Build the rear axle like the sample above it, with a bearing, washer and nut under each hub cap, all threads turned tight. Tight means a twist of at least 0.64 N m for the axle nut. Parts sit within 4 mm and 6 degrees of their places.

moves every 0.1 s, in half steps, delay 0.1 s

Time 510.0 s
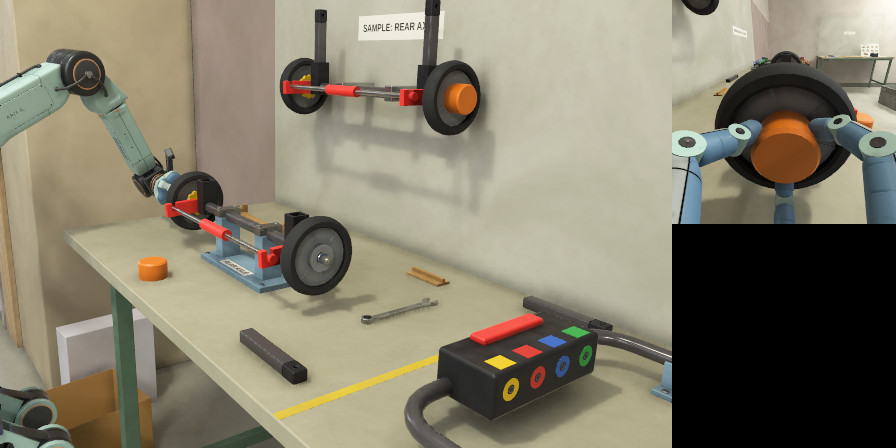C515 R413578607560501420431550448048t500471645i528516645m471517645e349507613

hold
hold
R511500485
R505500491
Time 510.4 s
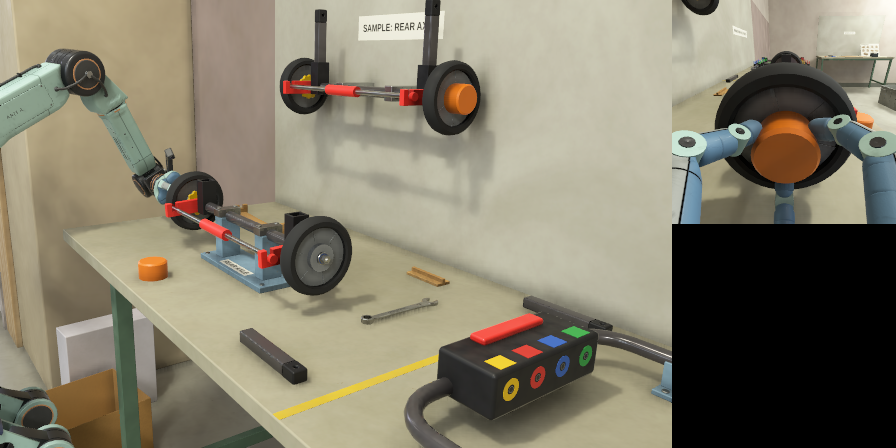C515 R413578607560501420431550448048t500471645i528516645m471517645e349507613

R501500499
R499500501
R499500501
hold
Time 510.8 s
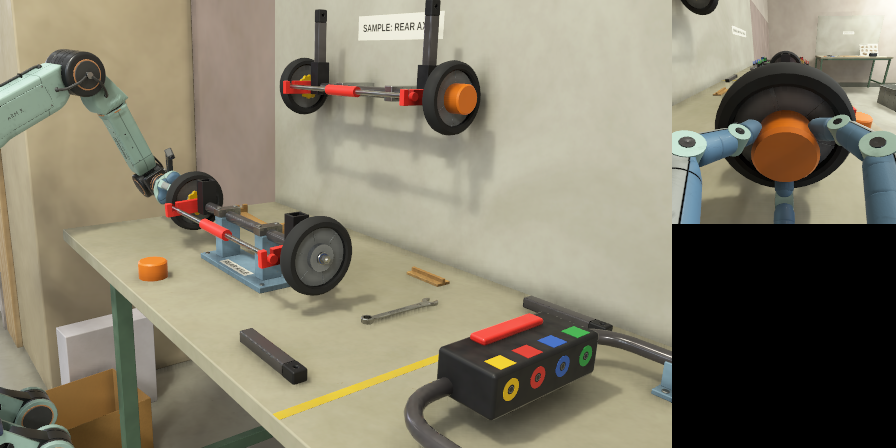C515 R413578607560501420430550448048t500471645i528516645m471517645e348507613

hold
hold
R499500501
R497500503
hold
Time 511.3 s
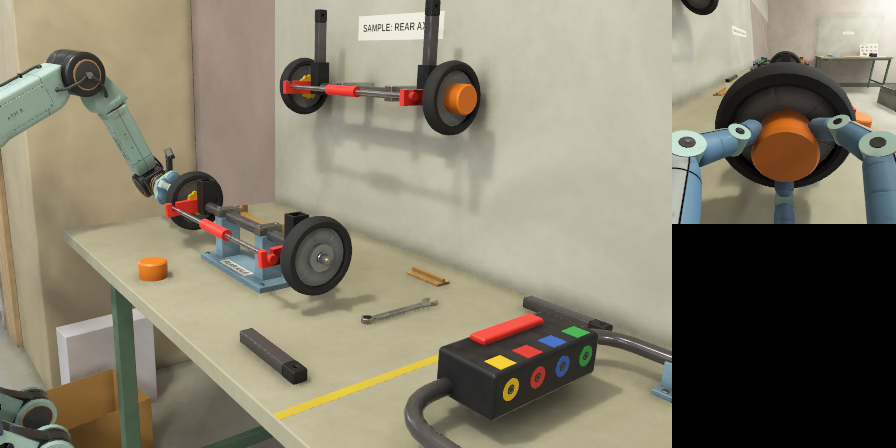C515 R412578607560501420430550448048t500471645i528516645m471517645e348507613

hold
hold
R497500503
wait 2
R492500512
R485500519
R481500526
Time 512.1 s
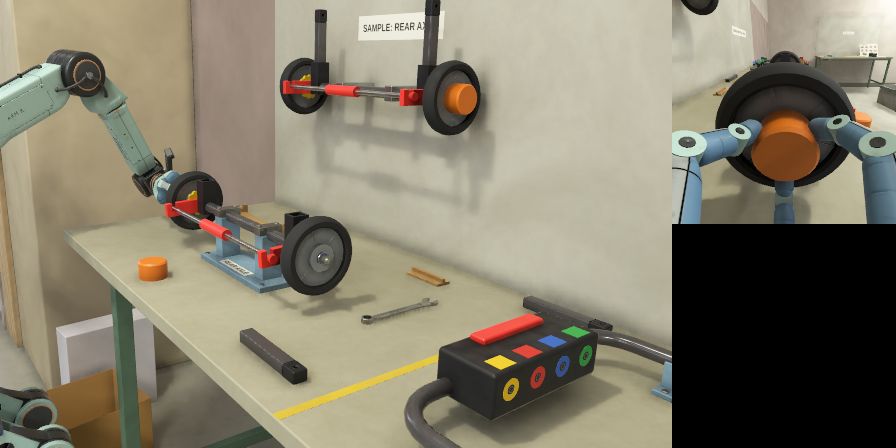C515 R412578608560501420430550448048t500470645i528516646m471517646e348508614

R477500531
R485500519
R489500515
R493500510
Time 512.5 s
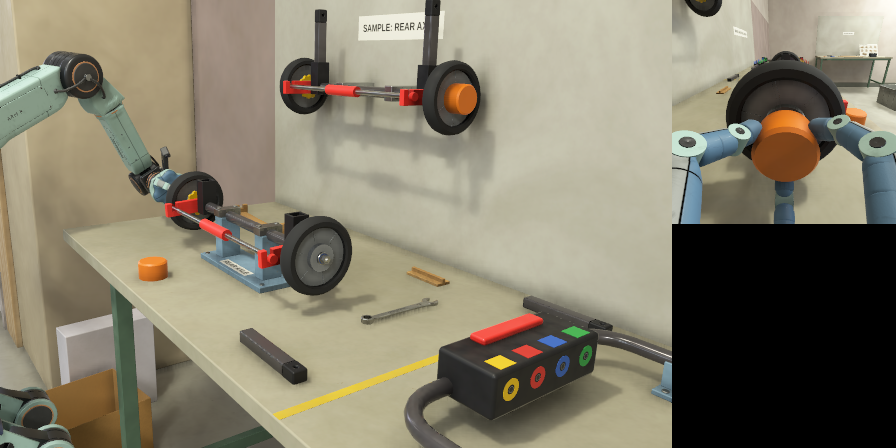C515 R408578613560501420430550448048t500471645i528516646m471517645e345509616

hold
hold
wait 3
R501500499
hold
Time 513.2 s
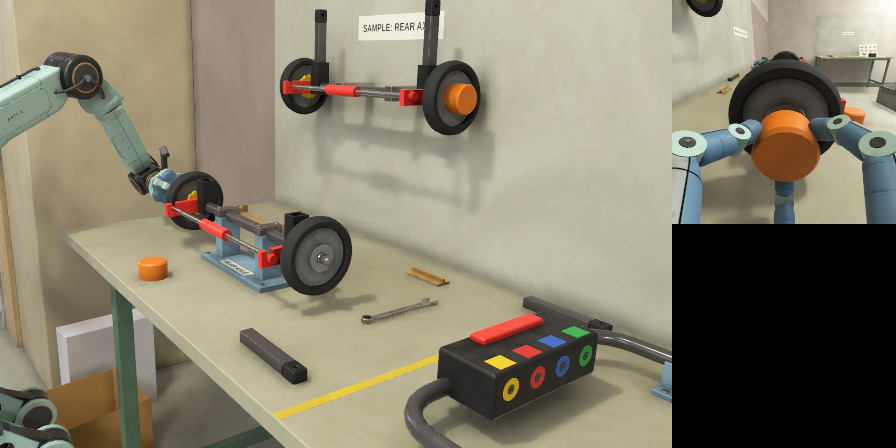C515 R408578614560501420430550448048t500471645i528516646m471517645e345509617

hold
hold
R504498493507500504500
R509494487513500509500
R512490484515500511500
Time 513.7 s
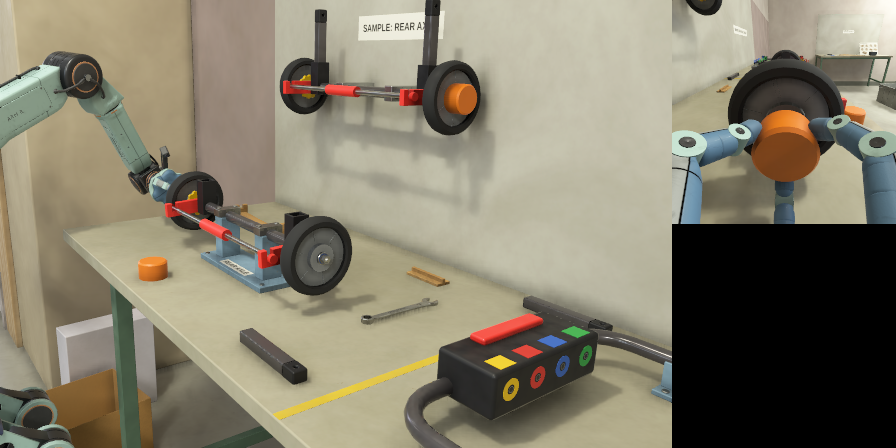C515 R408578614560503420430550449048t500471645i528516646m471517645e345508616

R511492485513500509500
R509496487507500507500
R509498487
R507502493
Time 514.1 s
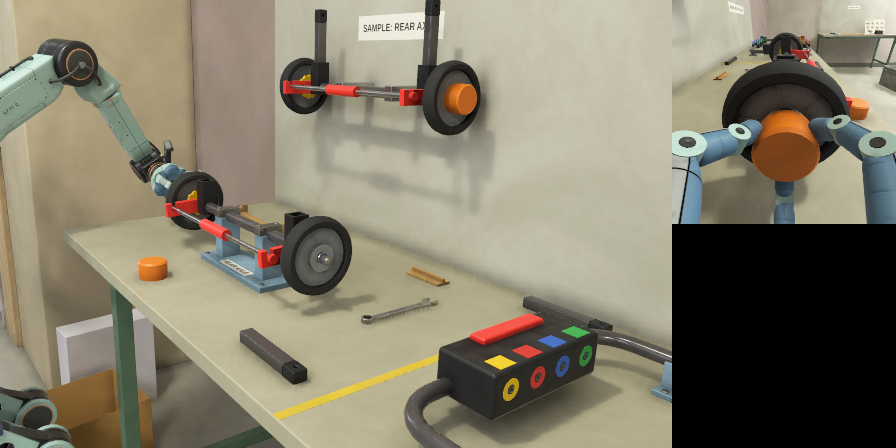C515 R410576610559514421427549454048t500471645i528516646m471517645e345501611

R503506497499500499500
R501506499494500495500
R501506499491500492500
R503506497488500492500
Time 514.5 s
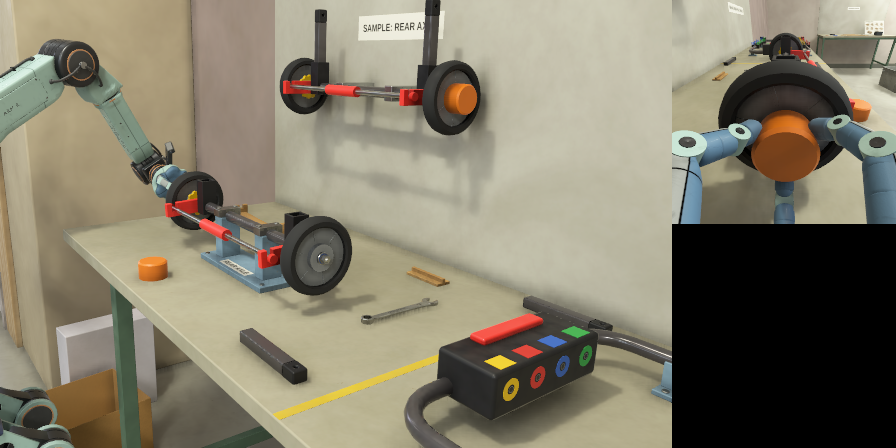C515 R411577609560512421427550453048t500471645i528516646m471517646e346502611

R503504497488500492500
R501502499
hold
hold
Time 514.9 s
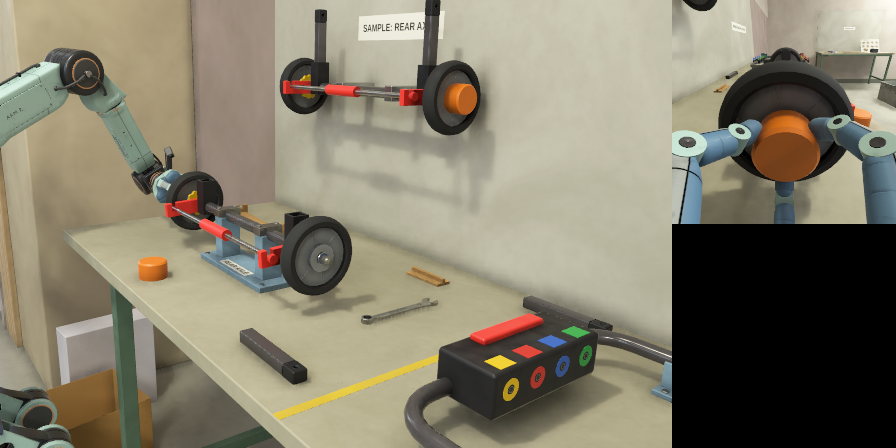C515 R412578609560503420430550449048t500471645i528516646m471517645e348507613

R504500493499500499500
R509500487
R512500484
R513500482499500499500
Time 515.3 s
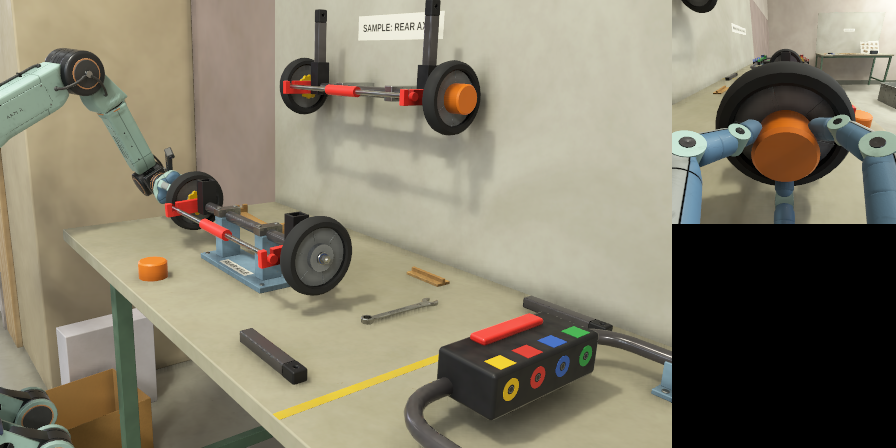C515 R413578607560502420430550449048t500471645i528516645m471517645e348507613

R517500478
R519500474
R519500474
hold
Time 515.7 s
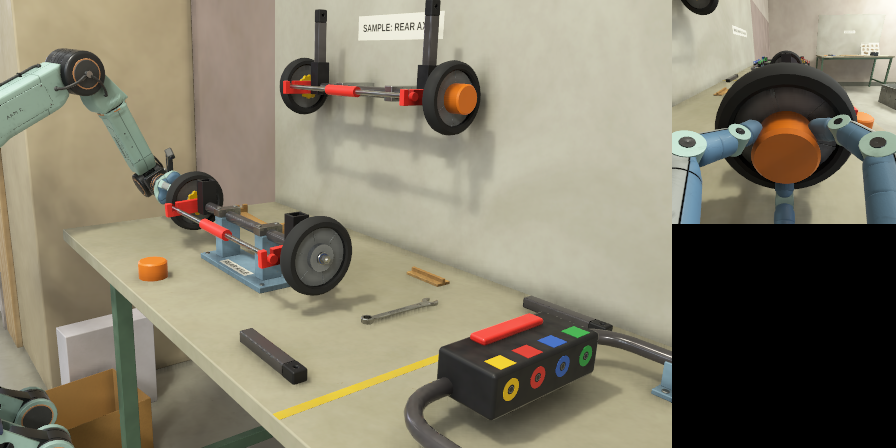C515 R413578607560501420431550448048t500471645i527516645m471518645e349507613

hold
R513500482
R507500490
R503500497
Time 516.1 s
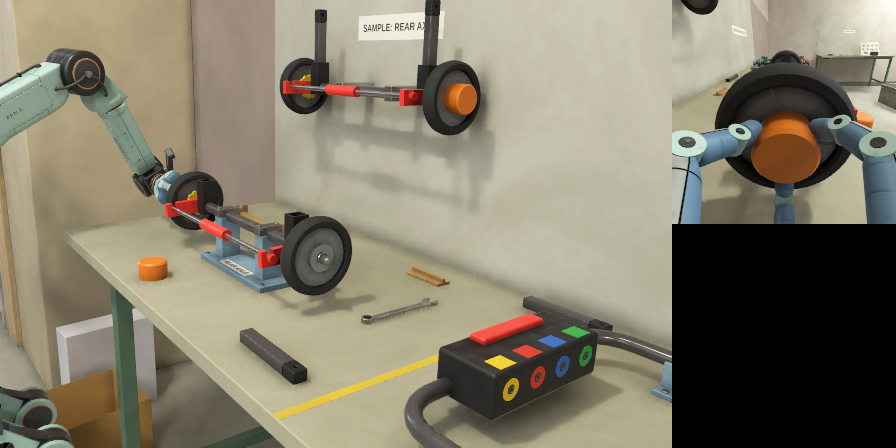C515 R413578607560501420431550449048t500471645i527516645m471517645e349507613

R499500501
R499500501
hold
hold
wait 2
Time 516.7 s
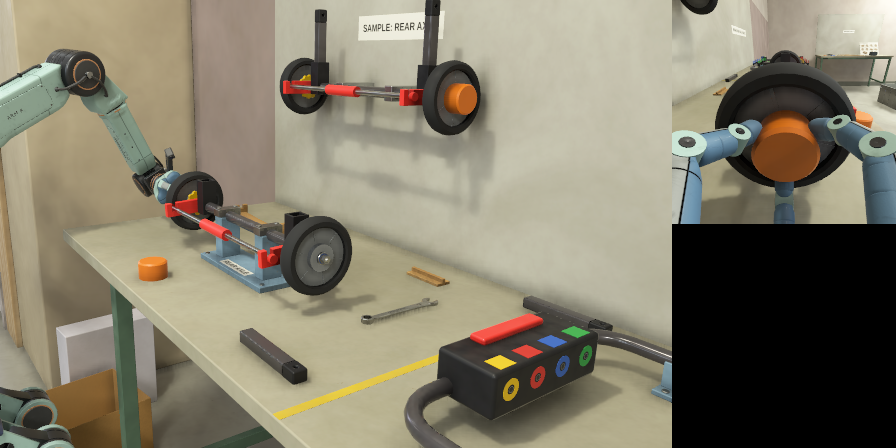C515 R413578607560501420430550449048t500471645i528516645m471517645e348507613

R499500501
R497500503
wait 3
R497500503
hold
hold
R493500510
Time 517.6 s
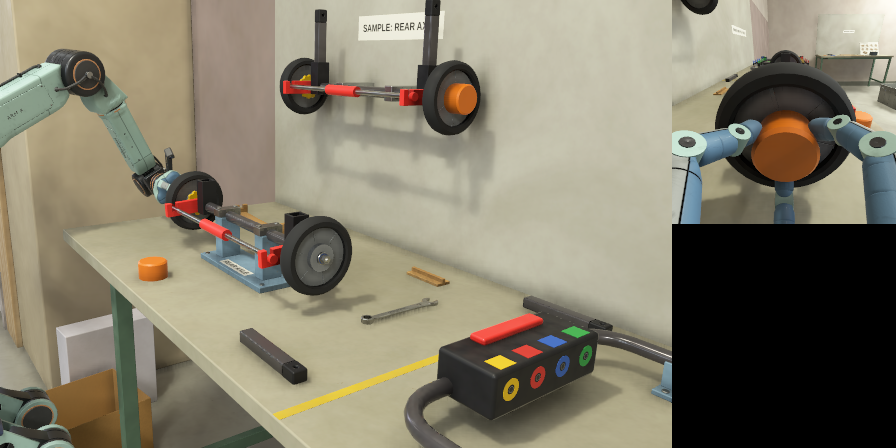C515 R412578608560501420430550449048t500471645i528516645m471517645e348507613

R487500518
R483500525499500499500
R477500531
R483500522
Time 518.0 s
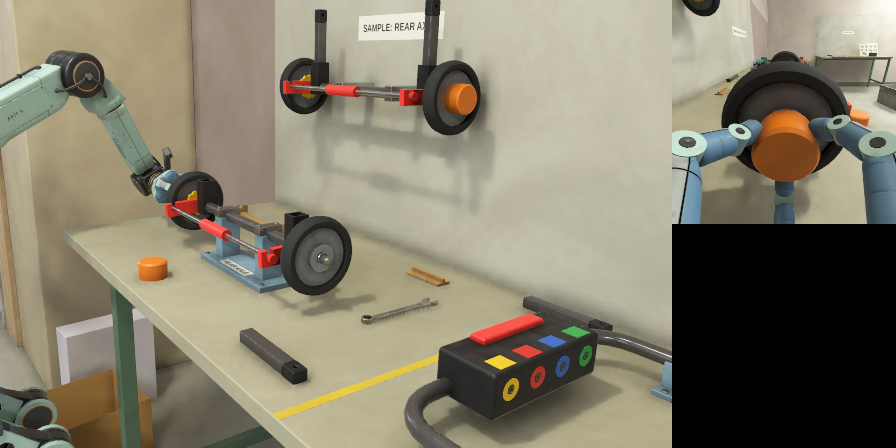C515 R410578611560500420431550448048t500471645i528516646m471517646e347508615

R489500515
R495502509
hold
R500500500
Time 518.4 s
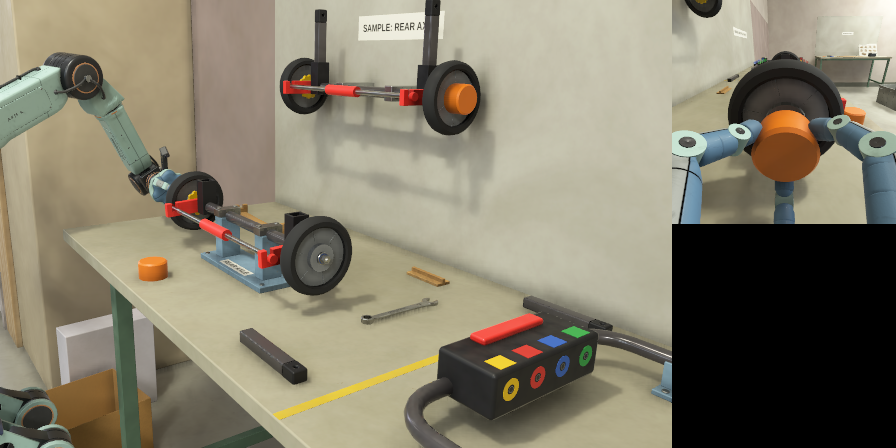C515 R408578614560500420431550448048t500471645i528516646m471517646e345509617

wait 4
R501500499
hold
hold
hold
R505496494506500505500
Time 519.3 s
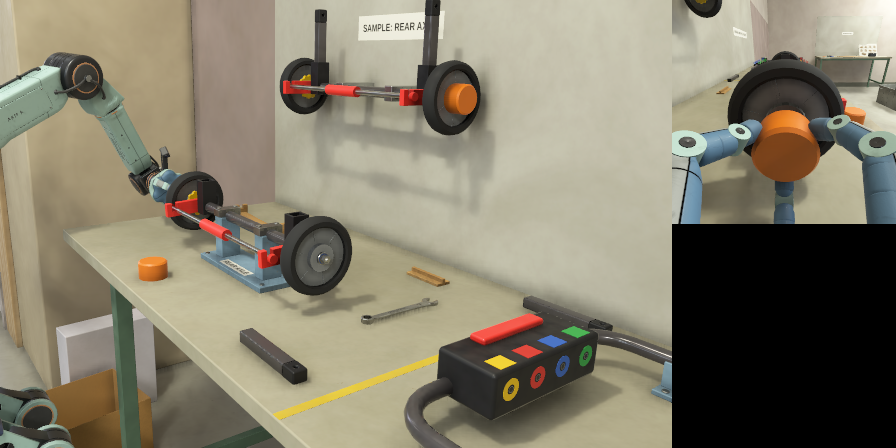C515 R408578614560500420431550448048t500471645i528516646m471517646e346509616

R508492488512500511500
R509492484515500511500
R511492485515500511500
R509494487
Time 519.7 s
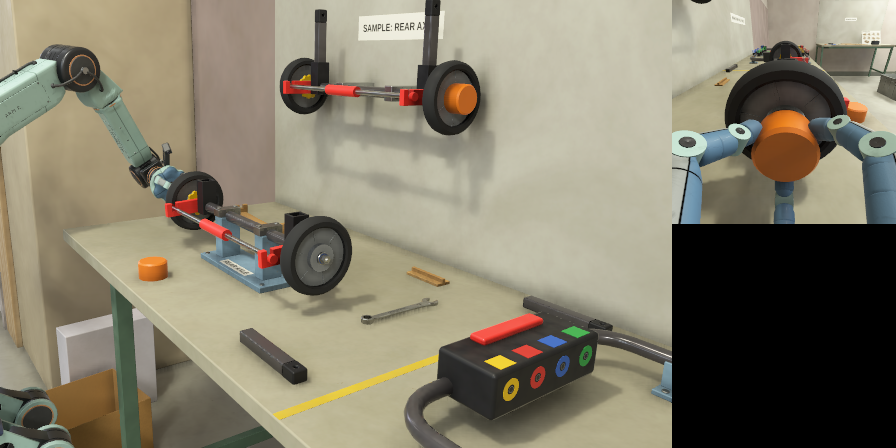C515 R409577612560510420428550452048t500471645i528516646m471517646e345504613

R508498488503500503500
R507502493
R503506497499500499500
R501506499494500495500
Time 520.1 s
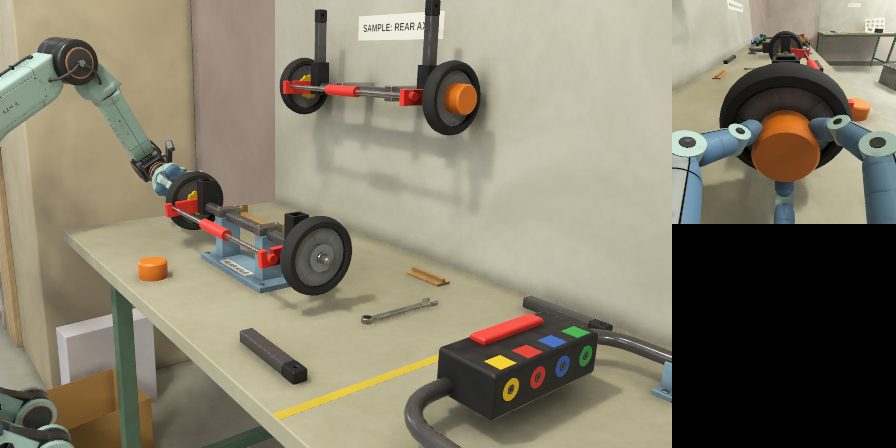C515 R411576609559515421426549454048t500471645i528516646m471517646e346501611

R501506499491500492500
R503506497488500492500
R503504497488500492500
R501502499
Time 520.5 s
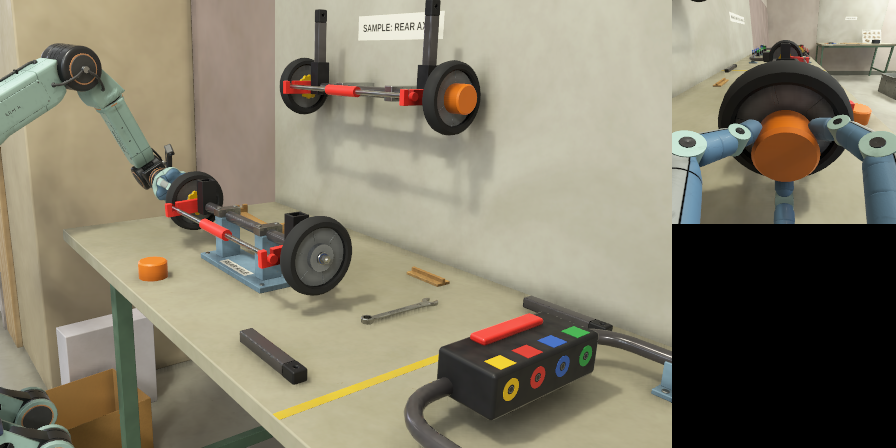C515 R412578609560507420429550451048t500471645i528516646m471517646e347505613

R501502499497500497500
hold
R500500500
hold
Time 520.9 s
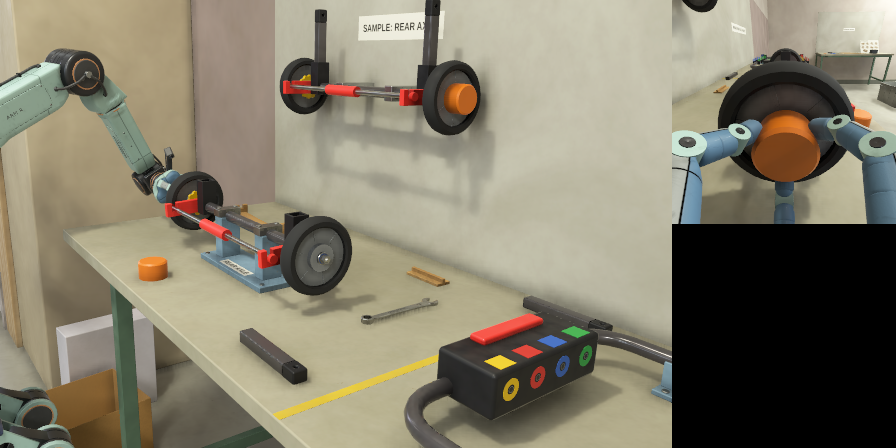C515 R412578608560502420430550449048t500471645i528516646m471517646e348507613

R504500493
R511500485
R513500482
R515500481499500499500
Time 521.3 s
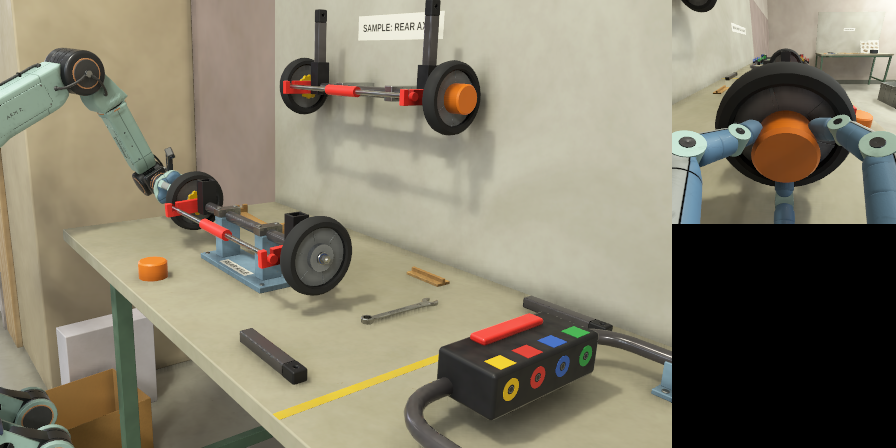C515 R413578607560502420430550449048t500471645i528516645m471517645e348507613

R517500475
R521500471
R521500471
hold
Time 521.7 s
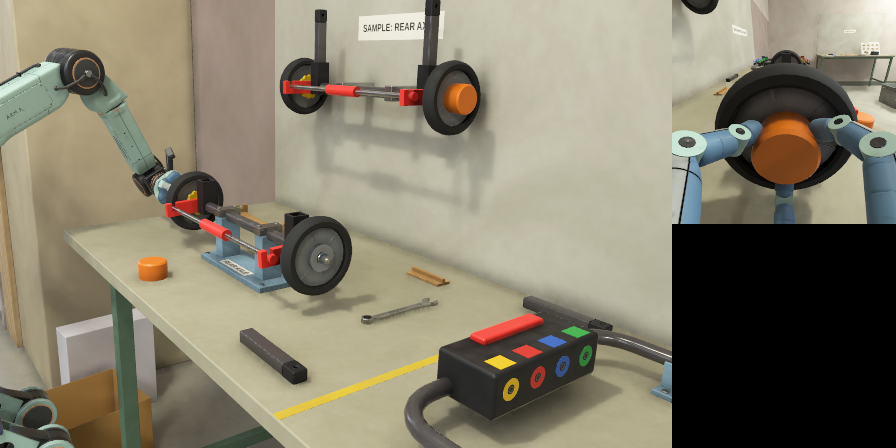C515 R413577607560501420431550448048t500471645i527516645m470517645e349506612

hold
R515502481
R508502488
R503500494
R499500501
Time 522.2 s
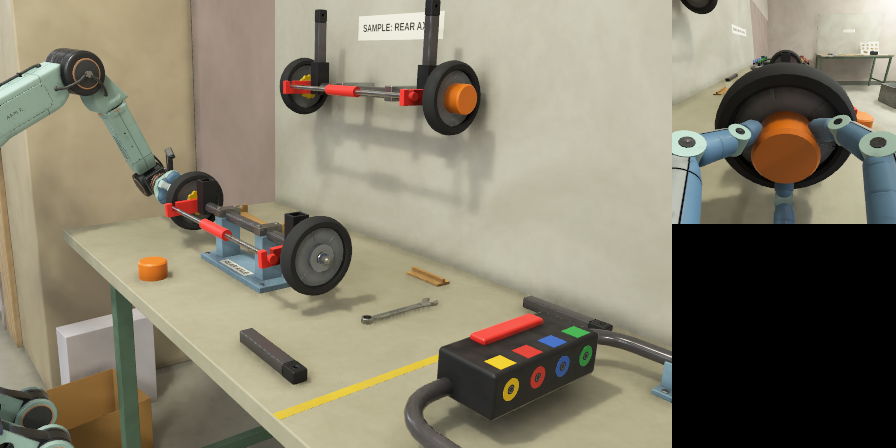C515 R413578607560502420430550449048t500471645i527516645m470517645e349507613

hold
R500500500
hold
hold
hold
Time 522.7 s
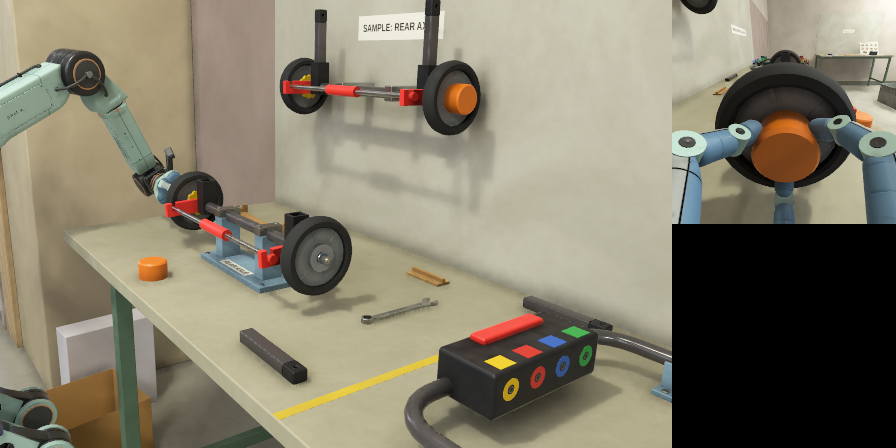C515 R413578607560502420430550449048t500471645i527516645m470517645e348507613

hold
R499500501
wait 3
R499500501
R497500503
hold
hold
